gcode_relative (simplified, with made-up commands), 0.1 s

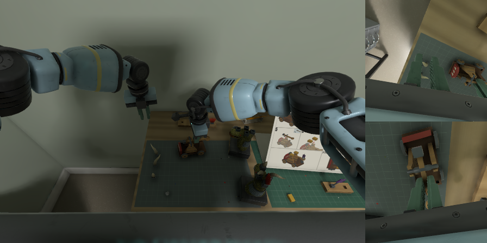R 509 -61 83, 0 0 -100, 98 18 0, 7. L 560 149 173, 0 1 -100, 19 -98 -1, 15. Base. Camera 89 -1 643, 68 0 -73, -1 -100 0

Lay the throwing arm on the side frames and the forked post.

T1 G91 G1 X-0.1 Y-0.1 Z-2.4 A0.0 B0.0 C0.0 S0.0
